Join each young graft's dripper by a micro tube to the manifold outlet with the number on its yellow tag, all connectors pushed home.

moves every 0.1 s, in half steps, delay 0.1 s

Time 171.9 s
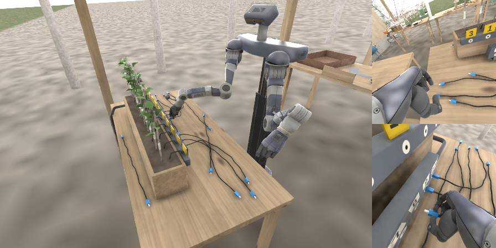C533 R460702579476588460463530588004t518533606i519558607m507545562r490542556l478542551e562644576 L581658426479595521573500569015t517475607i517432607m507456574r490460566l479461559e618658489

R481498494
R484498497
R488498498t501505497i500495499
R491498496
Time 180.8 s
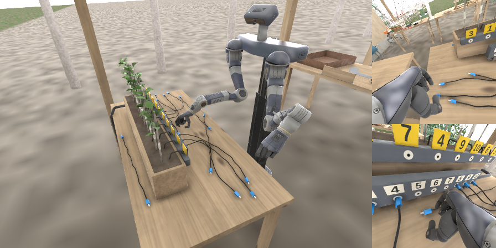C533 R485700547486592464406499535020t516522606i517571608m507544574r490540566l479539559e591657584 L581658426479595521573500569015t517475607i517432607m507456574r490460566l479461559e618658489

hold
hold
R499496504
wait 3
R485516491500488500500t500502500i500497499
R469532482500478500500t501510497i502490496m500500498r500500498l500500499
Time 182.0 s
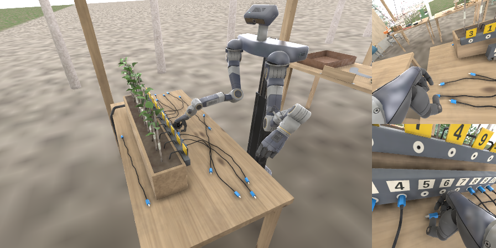C533 R478709542492592462402500520005t518532604i518562605m506544573r490540564l478539558e582658584 L581658426479595521573500569015t517475607i517432607m507456574r490460566l479461559e618658489

R501516506500484500500
R499506514500474500500e489512514
R499500514500468500500e484512517
R500500512500470500500
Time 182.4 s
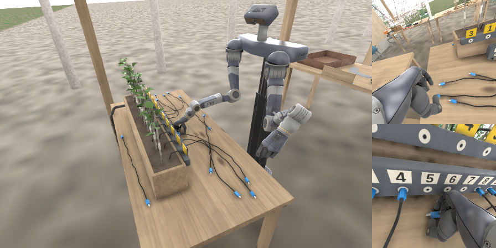C533 R478712543498592462400500506015t517526607i517568608m506544574r490540566l478539560e579660587 L581658426479595521573500569015t517475607i517432607m507456574r490460566l479461559e618659489

R500508508498482500500
R501514504498494502500
R502510502
R504506503
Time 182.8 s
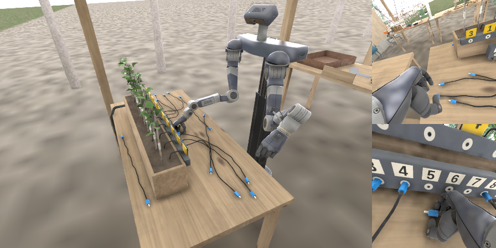C533 R478713544502592461400499495015t517526606i517568608m506544574r490540566l478539560e578662590 L581658426479595521573500569015t517475607i517432607m507456574r490460566l479461559e618658489

hold
hold
R502502502t500504500i500496500
R502500500
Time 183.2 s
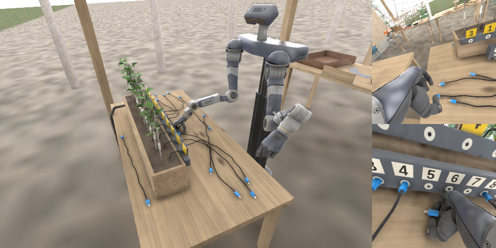C533 R478713544502592461400500494013t518527606i517566608m506544574r490540566l478539560e578662590 L581658426479595521573500569015t517475607i517432607m507456574r490460566l479461559e618658489

Ri501495500
Rt500503500i501495500
R502500502i501495500
Ri500495500
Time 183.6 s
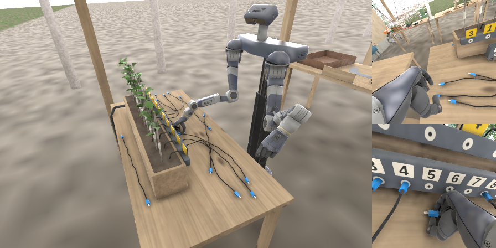C533 R478713544502592461400500495007t518531606i518562608m506544574r490540566l478539560e578662590 L581658426479595521573500569015t517475607i517432607m507456574r490460566l479461559e618658489

Rt500498500i500499500
R502498502t500504498i501495497m500500499r500500499l501500499
R502492502500502498500t501510496i502490495m500500497r500500497l501500497
R501486504498506498500t501514494i502487493
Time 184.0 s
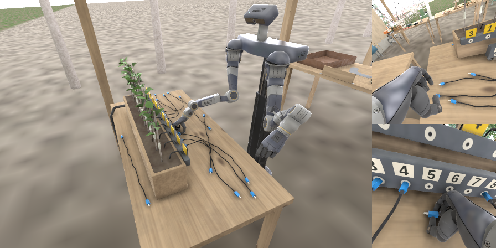C533 R478713544502592461400500495004t518532605i519559606m506543573r490540565l479539559e578662590 L581658426479595521573500569015t517475607i517432607m507456574r490460566l479461559e618658489

R503480505498514498500t501508497i501493497m500500497r500500497
R507478505497522495500t500505498i500496499m500500497r500500497l501500498
R509478504495528493500m500500497l501500498
R509478504495532493500t500504498i501496499m500500497r500500497l500500498
